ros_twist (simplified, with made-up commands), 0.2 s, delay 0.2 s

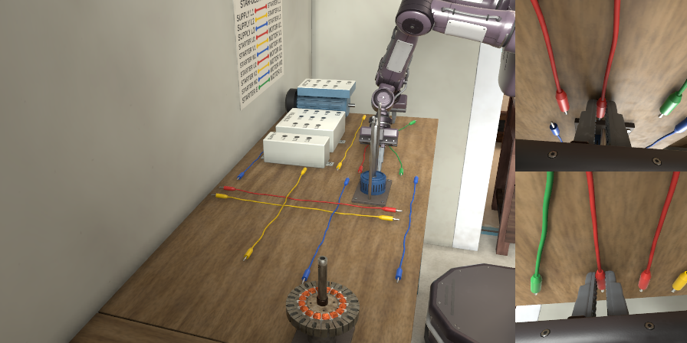R 465 -242 15, 2 -53 -85, 100 3 0, 10. L 453 199 15, -2 53 -85, -100 -4 0, 10. Base. Camera 274 1588 667, 34 -84 -43, -93 -35 -5

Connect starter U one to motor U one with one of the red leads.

right_twist: {linear: {x: 0.057, y: 0.009, z: 0.178}, angular: {x: 0.51, y: -0.01, z: -0.35}}
right_gripper: {position: 0.000}
left_twist: {linear: {x: 0.073, y: -0.081, z: 0.181}, angular: {x: -0.48, y: -0.03, z: 0.29}}
left_gripper: {position: 0.000}
cmd_vel: {linear: {x: 0.000, y: 0.000}, angular: {z: 0.00}}
